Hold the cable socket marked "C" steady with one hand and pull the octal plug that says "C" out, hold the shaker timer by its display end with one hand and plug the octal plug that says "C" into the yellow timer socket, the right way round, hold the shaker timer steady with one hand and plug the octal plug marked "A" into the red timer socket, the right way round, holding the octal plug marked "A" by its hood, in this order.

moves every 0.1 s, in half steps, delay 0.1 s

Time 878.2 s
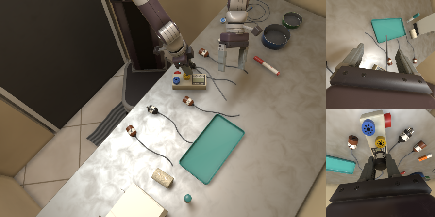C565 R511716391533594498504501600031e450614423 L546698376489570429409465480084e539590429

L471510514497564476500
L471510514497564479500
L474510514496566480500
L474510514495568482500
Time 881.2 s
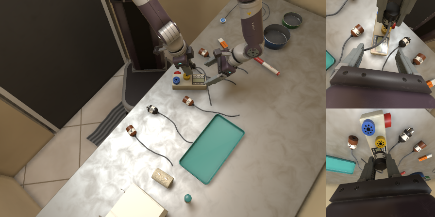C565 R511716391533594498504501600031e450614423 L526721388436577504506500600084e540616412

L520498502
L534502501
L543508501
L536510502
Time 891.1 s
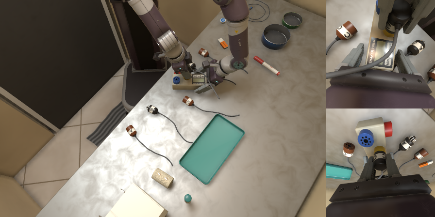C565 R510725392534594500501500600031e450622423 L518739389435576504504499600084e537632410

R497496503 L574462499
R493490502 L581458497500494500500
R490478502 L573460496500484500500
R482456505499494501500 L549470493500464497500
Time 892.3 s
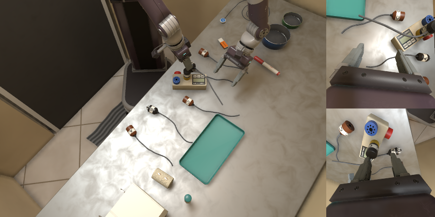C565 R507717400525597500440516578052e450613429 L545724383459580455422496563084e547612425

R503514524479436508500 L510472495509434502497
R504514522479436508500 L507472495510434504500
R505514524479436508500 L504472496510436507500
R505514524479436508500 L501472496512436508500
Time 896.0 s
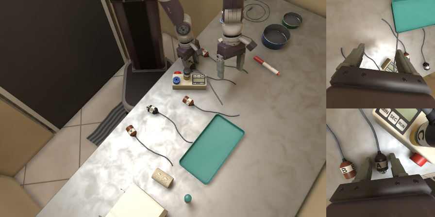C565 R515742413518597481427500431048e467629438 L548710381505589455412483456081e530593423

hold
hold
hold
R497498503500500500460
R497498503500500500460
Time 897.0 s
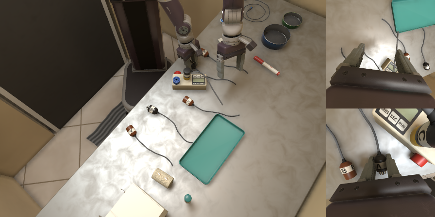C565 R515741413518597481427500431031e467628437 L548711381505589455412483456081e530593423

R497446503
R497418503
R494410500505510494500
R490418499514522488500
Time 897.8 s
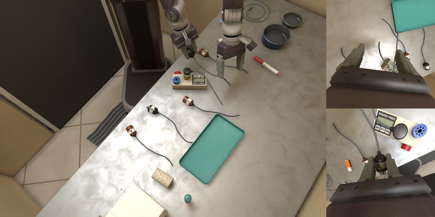C565 R513716411529595486412521458031e463602434 L548711381505589455412483456081e530593423

R475466474510556474500
R472468475510552474500
R472472475511550475500
R470472470514552475500
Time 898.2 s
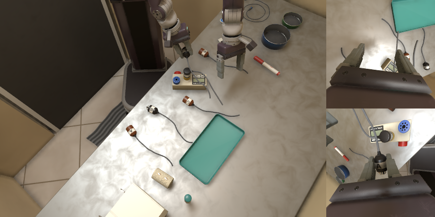C565 R507708405541589479409542503031e457594431 L548711381505589455412483456081e530593423

R470472473516550474500
R475478480514538478500
R481486485511526485500 L496498502500498500500
R487488488511522488500 L489498503501494501500
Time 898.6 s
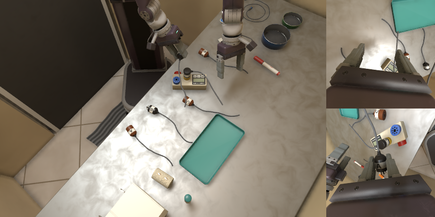C565 R502704400548584475422554533031e452590428 L548711381505589455412483455081e530593423

R485488489511520488500 L479500505504486504500
R485486489511520488500 L457504509512472508500
R482486487515524486500 L437508513516460512500
R473478476524534479500 L421510515519452515500
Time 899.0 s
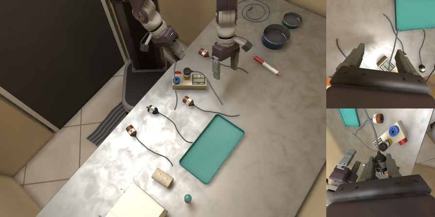C565 R499702397551582475434556550031e449588425 L540712382508593463423483438081e523592421

R464470468533544473500 L414510517521448516500
R457468464538550470500 L414510517521448516500
R454468464538550470500 L421508515519452515500
R453468466540546471500 L426508517518454516500
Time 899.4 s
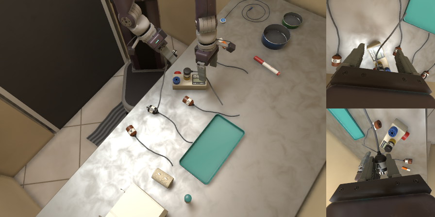C565 R491695389560577476469549581031e441584418 L524714385509598481453487412081e509592419

R454470467538542475500 L426508517518456516500
R466476472529532483500 L423510517519454515500
R478484483517518491500 L426508514519458515500
R490490493507508495500 L444506511513468512500
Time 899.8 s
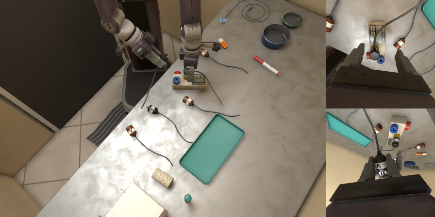C565 R484690383564573478495533594031e434581412 L508716388502600496486497401081e502593414

L466502507507480507500
L485500505
R499498504500500500500 L494498503500498503500
hold
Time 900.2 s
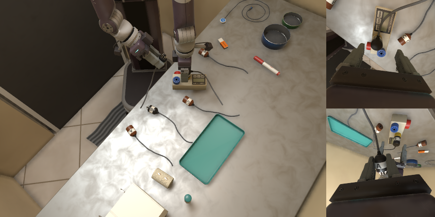C565 R484690383565573478496532595031e433581412 L504717389500600500495500400081e500593412

R497498500
hold
hold
hold
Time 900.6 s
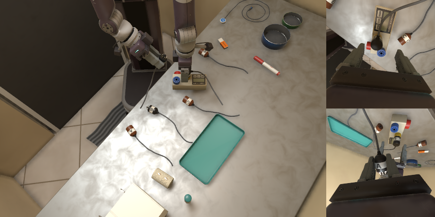C565 R484690382565573478496532595031e433581412 L504717389499600500495500400081e500593412

hold
hold
R497498503
hold
R497498503
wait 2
L500510503
L500524503501500499500
L502544504
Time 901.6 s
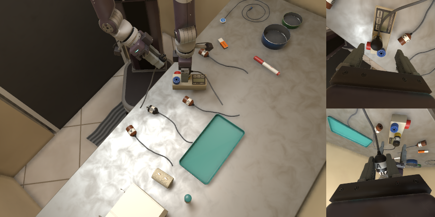C565 R484690383564573478496532595031e433581412 L504718389499600500495500400081e500596411

L503560503500500497500
L502564504498502496500
L500556503
L500544503499500499500
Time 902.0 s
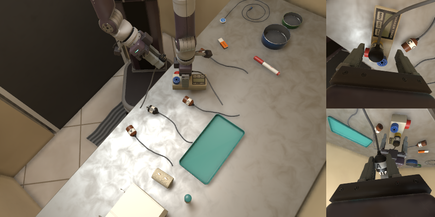C565 R484690383564573478496532595031e433581412 L505731390501600501494501400081e501607408

L500534503
L499522501
L499514501
hold
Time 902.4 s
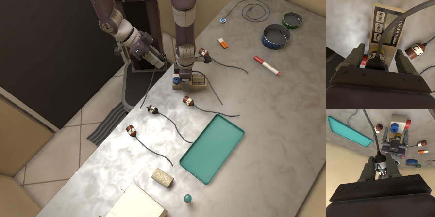C565 R484690383564573478496532595031e433581412 L505738390501600501494501400081e501613407

hold
hold
L499498501500500500460
L499498501500500500460
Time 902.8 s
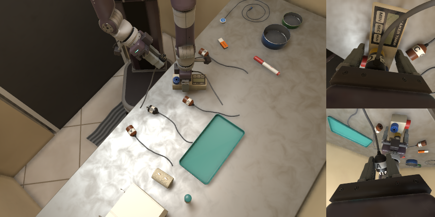C565 R484690383565573478496532595031e433581412 L505738390501600500494500400081e501613407

L499498501500500500460
L497498503500500500460
L497498503500500500490
R497498503 L497498503500500500490
L497492503500500500490
L497482503
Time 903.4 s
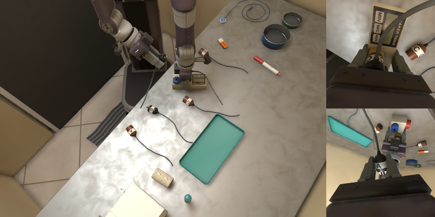C565 R484690383564573478496532595031e433581412 L505738390501600500494500400060e501613407

L500462494493494499500
L499442483481482497500
Re499500501 L500428465469470499500e495438517
L499428450459462501500
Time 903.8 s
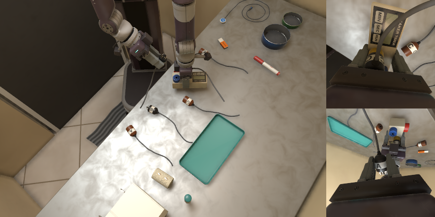C565 R484690383565573478496532595031e433581412 L505730387502600491503491400060e501603410

L501432442456458506500
L499438445460460518500
L496436445466462529500
L493430448471462538500
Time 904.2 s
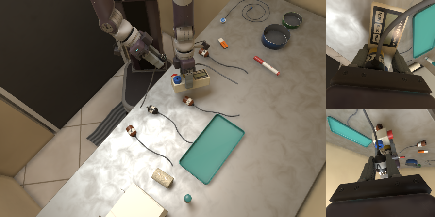C565 R484690383565573478496532595031e433581412 L505716375501593463534465413060e502594412

L489416452476464548500
L484402458483468555500
R502498504 L481396467490474553500
R509500505 L482396475497482545500
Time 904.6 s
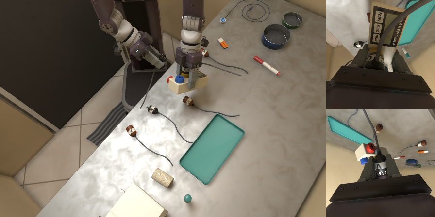C565 R484690383565573478496532595031e433581412 L503698365481583447567471431060e509581413

R524500503 L485414484500490533500
R543498501500502500500 L491444492502496518500
R544498496 L496472496500500508500
R528498496 L499488499
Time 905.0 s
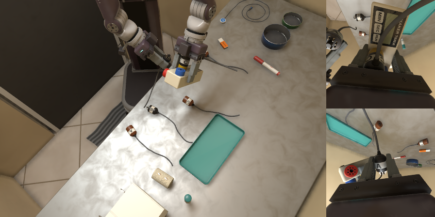C565 R491691383564573478497531595031e438583414 L500683362468578446576487436060e510572415

R512496495
hold
hold
hold
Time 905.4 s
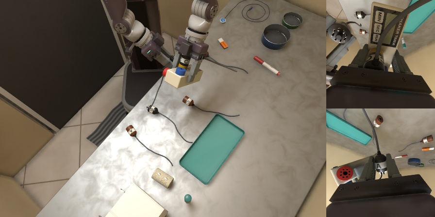C565 R494690381564573478497532595031e438583414 L500682362468578446576487436060e510572415

hold
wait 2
R499498501
hold
hold
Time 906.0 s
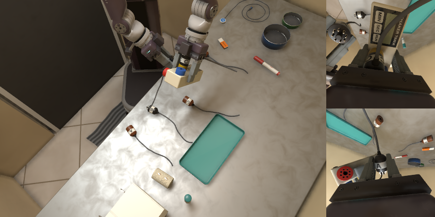C565 R494691381564573478497532595031e438583414 L500682362468578446576487436060e510572415

hold
R500496503504502493500 L499494501493506502500
R502494504508504483500 L499490501486514504500
R505492507515508468500 L499486501475528507500
R506490508523510456500 L497484500467538510500
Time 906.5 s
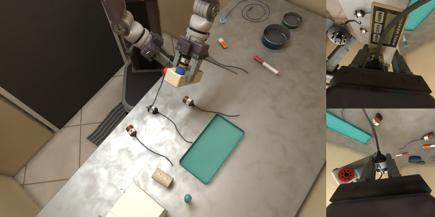C565 R494690382570569479501528596031e437585412 L500681362462573443571484432060e514574415

R505488510531508450500 L497482500460546512500
R505486510538502448500 L499482501457548512500
R505486512544496451500 L500480503455550514500
R504486514549490455500 L499480504455550514500
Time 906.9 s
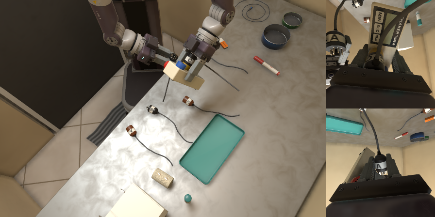C565 R496688383586549487511505599031e434593406 L500679361440554441551470420060e523581414

R502486515552484461500 L498480509455550514500
R499486516554478468500 L499480510455548514500
R498488517554472476500 L501482511457546515500
R497488516554468482500 L499482510461542513500
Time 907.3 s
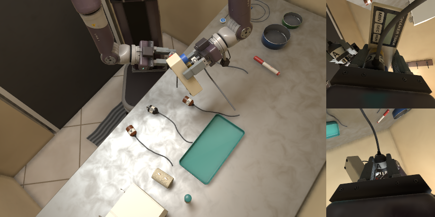C565 R497686386597521514495463593031e428609397 L500674362413526457522444420060e533599410

R495490517552464490500 L500486508471532509500
R494492516545466495500 L500490506482520505500
R495494512532474497500 L496494504492510503500
R495494509520484499500
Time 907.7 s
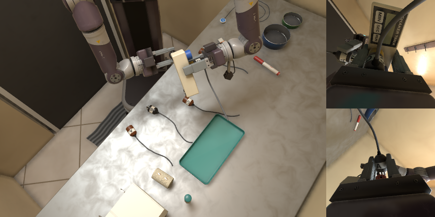C565 R496684389591505542472434570031e428621395 L501673363405514473510431428060e535606408

R496496507510492501500 L497496503499500501500
hold
R499498501
hold
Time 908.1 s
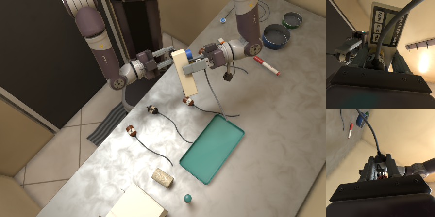C565 R496684390588503547468429563031e428623395 L501672364404513474510431429060e535606408

hold
hold
R504496501
R510494498500498497500
R517490493
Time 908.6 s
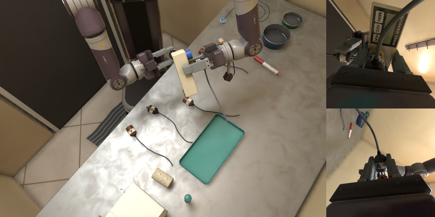C565 R497684389588502547468430563031e428624395 L501672363404513473510431429060e535606408

R517490491499500499500
R511490491499500499500
R503492494
hold
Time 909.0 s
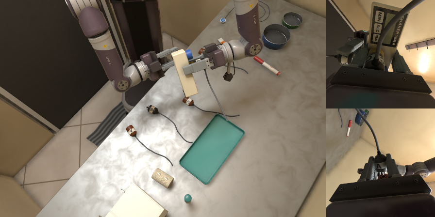C565 R500682387588502548466430563031e429625395 L501672363404513473510431429060e535606408

hold
hold
R497494503
R497492500
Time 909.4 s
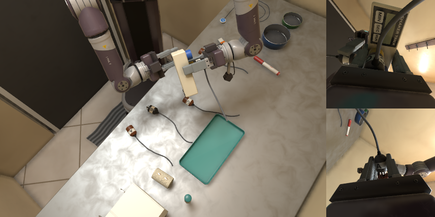C565 R500682387588501548466430563031e429625395 L501672363404513473510431429060e535606408

R499494499
R499494499
R500494500
R500494500
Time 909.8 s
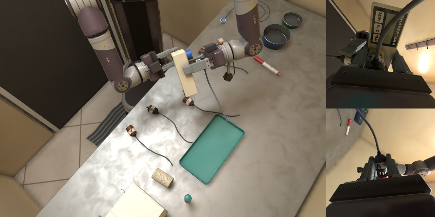C565 R500681386588501548466430563031e429625395 L501672363404513473510431429060e535606408

R499494499
hold
hold
R497496503
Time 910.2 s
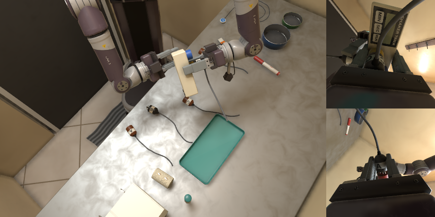C565 R500680385588501548466430563031e429625395 L501672363404513474510431429060e535606408

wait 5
R497496503
hold
hold
R499496501 L497498503499500499500
R499494499
R497492497499502499500 L496500504497500497500
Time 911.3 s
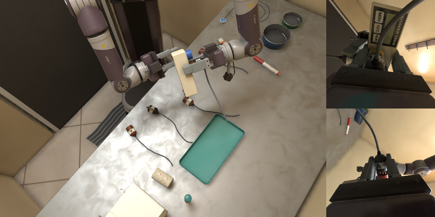C565 R500680385588502548466430563031e429624395 L501672363404513474510431429060e535606408

R498490496 L496500504497502497500
hold
hold
hold
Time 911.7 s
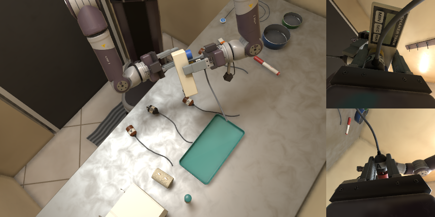C565 R500680385588502548467430564031e429624395 L501672363404513474510431429060e535606408

R498488493501502499500 L496502507
R498484487 L496502507496502496500
R499480483500502497500 L496504510
R499476480 L495504512496504496500
R500474479
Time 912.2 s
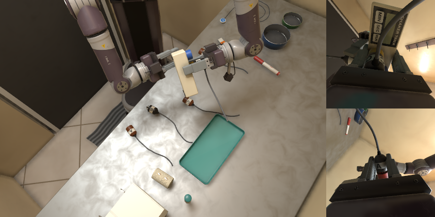C565 R500679384587502549466430563031e429624395 L501672363405513473510430429060e535606408

R500472479500506494500 L495508514
R500474479 L494510516497506494500
R499478483
hold
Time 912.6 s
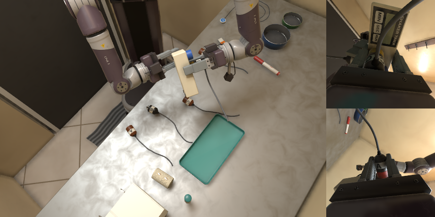C565 R501678383587502549466430563031e429624395 L501672363405513473511430429060e535606408

hold
R498486493500504497500 L494506513496504496500
R499492499 L496502510497502497500
R497496503499502499500 L497500506499502499500
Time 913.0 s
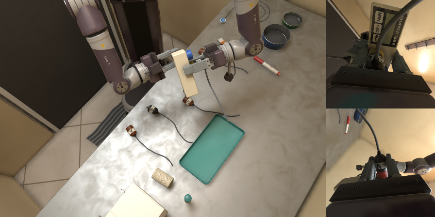C565 R500678383587502549466430563031e429624395 L501672363405513473511430429060e535606408

R496500507 L499496501499500499500
R496500507500500500500
L499496499500498500500
hold
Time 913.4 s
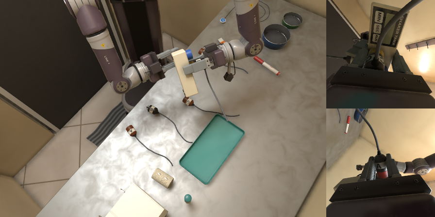C565 R501678383588502548467430563031e429624395 L501672363404513474510430429060e535606408

hold
hold
R497498503500500500500
hold
hold
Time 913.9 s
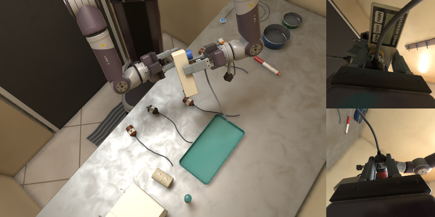C565 R500678383587502548467430563031e429624395 L501672363405513473510430429060e535606408

hold
R497498503
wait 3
R497498503500500500519
hold
hold
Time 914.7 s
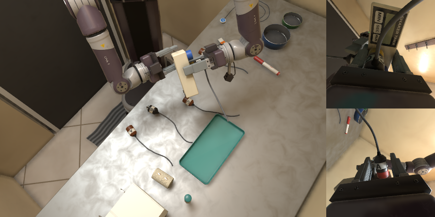C565 R500678383587502549467430563050e429624395 L501672362405513473511430429060e535606408

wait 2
R492500503
R483502504499500499500
R464504495
R450504487
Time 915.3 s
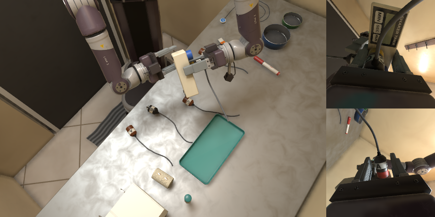C565 R498678383587502548466430563050e427624394 L501672362405513473511430429060e535606408

R441506482 L497496503
R444506482 L497496503499500499500
R458502489 L504500504500498492500
R477500496 L513504504502494483500
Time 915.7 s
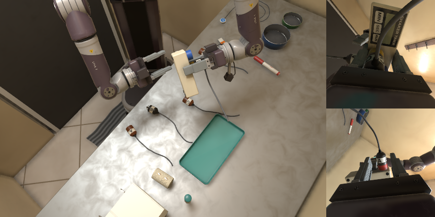C565 R487680378588502548466430563050e420625391 L501672362405514473510430430060e535605408

R490498499 L524510503505488467500
L534516504506484452500
L541518505507484442500
L547520505508482440500
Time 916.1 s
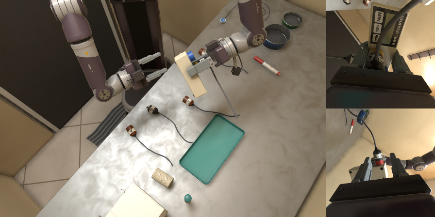C565 R485680378587502549466430563050e419626391 L507676363415540465498431428060e533592413

L548518503508480440500
L550516505508480437500
L551516506508482437500
L553514507508482437500
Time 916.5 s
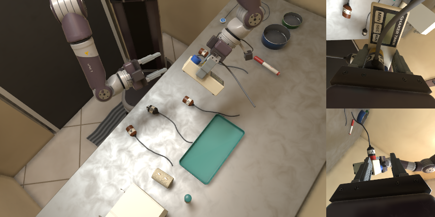C565 R485680378587502549466430563050e419626391 L518681363447574458479441422060e526578418

L553512504510480439500
L554512506508480437500
R497498503 L556512507508480437500
L557514511510480439500
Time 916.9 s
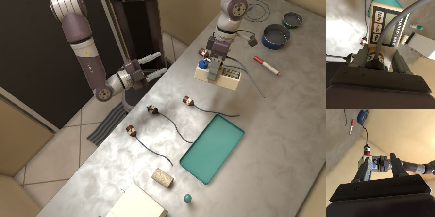C565 R485680378587502549466430563050e419626391 L530685364491590458467458416060e516573420

L569524513514482443500
L580536516519484452500
L582552517523492475500
L574562516524496497500
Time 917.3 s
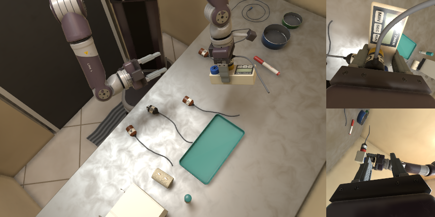C565 R485680378587502548466430563050e419626391 L546692366529591470465481408060e516580414

L554552511519500509500
L533534508510502509500
L520522507508502510500
L519518509508500510500
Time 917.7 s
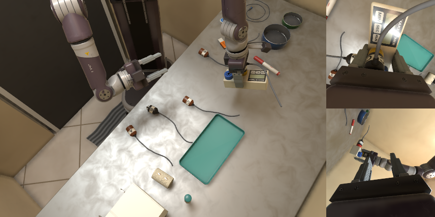C565 R486680378587502548467430563050e419625391 L557702368524595481466490407060e528584405

L516522509508502510500
L520520505508502510500
L527530509511502515500
L542552511515504522500
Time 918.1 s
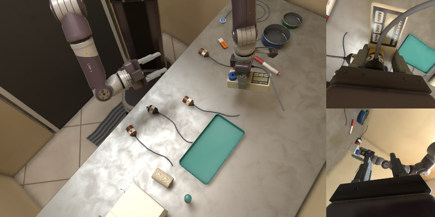C565 R485680378587502548466430563050e419626391 L562708370517598488466494406060e534591405

L546572512517504526500
L534580510512504519500
L520580507506502508500
L507578504501500501500
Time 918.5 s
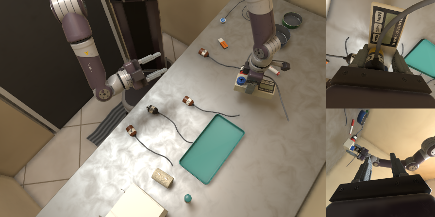C565 R486680378587502548467430563050e419626391 L570724371500600499464499407060e542614405

L500564503
L497542503
L499522501
L499510501
